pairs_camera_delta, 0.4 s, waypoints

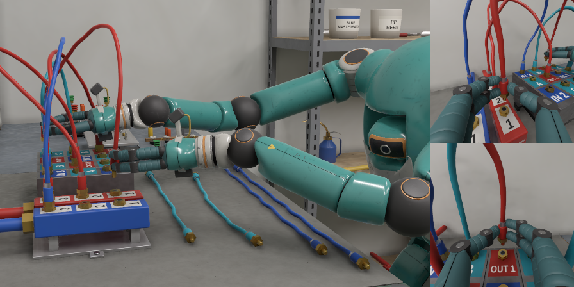R -363 -31 1305, -96 18 -23, -27 -23 94, 7, tips 0 -12 144, 12 12 147, -12 13 146. L -176 29 1095, -99 9 12, 11 -12 99, 9, tips 0 16 144, 12 -11 146, -12 -9 145. Base. Camera 395, 0 -98 -20

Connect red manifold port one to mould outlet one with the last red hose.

R: position x=+5 y=+9 z=+3 rotation rx=+1.5 ry=+0.3 rz=-1.2 grip=-7 thumb thumb_x=+0 thumb_y=+31 thumb_z=-20 index index_x=+0 index_y=-28 index_z=-15 middle middle_x=+0 middle_y=-27 middle_z=-14 | L: position x=+3 y=+3 z=+0 rotation rx=-0.7 ry=+0.8 rz=-3.9 grip=-9 thumb thumb_x=+0 thumb_y=-21 thumb_z=-10 index index_x=+0 index_y=+21 index_z=-11 middle middle_x=+0 middle_y=+15 middle_z=-8 | base forward=+0 left=+0 turn_left=+0.0
